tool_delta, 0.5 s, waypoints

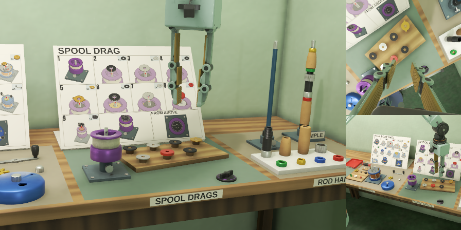R 48 214 1107, -1 100 -2, 95 0 -32, 47. Camera 1170, 1 23 97, 100 -4 0

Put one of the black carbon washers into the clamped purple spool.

R532501599500502499500
